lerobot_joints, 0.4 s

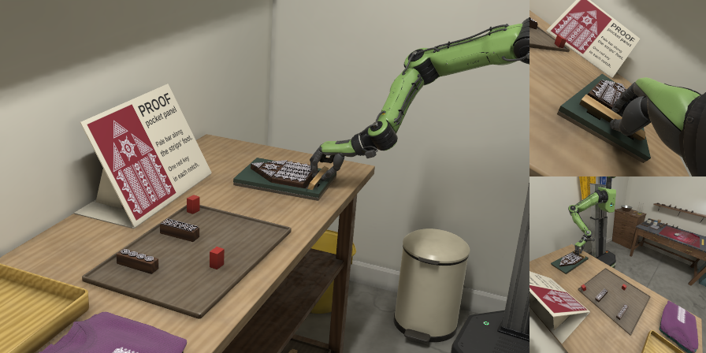R joints -31 67 92 -67 115, 313 -663 41, 9 -36 -93, 16 -92 37, 9, tips 15 36 124, 24 60 126, 7 60 125, -10 43 56. Torso joints 703. Base. Camera 2127 147 854, -81 -44 -39, -49 87 3
{"j1.pos": -31.2, "j2.pos": 66.8, "j3.pos": 91.6, "j4.pos": -66.9, "j5.pos": 114.5, "grip.pos": 10, "thumb_x.pos": 15.1, "thumb_y.pos": 35.7, "thumb_z.pos": 124.0, "index_x.pos": 23.5, "index_y.pos": 60.1, "index_z.pos": 126.0, "middle_x.pos": 6.5, "middle_y.pos": 60.0, "middle_z.pos": 125.1, "ring_x.pos": -10.2, "ring_y.pos": 43.0, "ring_z.pos": 56.1, "t1.pos": 702.9, "forward.pos": 0.0, "left.pos": 0.0, "turn_left.pos": 0.0}

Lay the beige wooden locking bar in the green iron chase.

{"j1.pos": -30.7, "j2.pos": 66.4, "j3.pos": 90.7, "j4.pos": -66.1, "j5.pos": 113.8, "grip.pos": 11, "thumb_x.pos": 15.1, "thumb_y.pos": 34.7, "thumb_z.pos": 123.9, "index_x.pos": 23.7, "index_y.pos": 61.6, "index_z.pos": 126.1, "middle_x.pos": 6.4, "middle_y.pos": 61.6, "middle_z.pos": 125.3, "ring_x.pos": -10.2, "ring_y.pos": 43.1, "ring_z.pos": 56.1, "t1.pos": 702.2, "forward.pos": -0.1, "left.pos": 0.0, "turn_left.pos": 0.0}
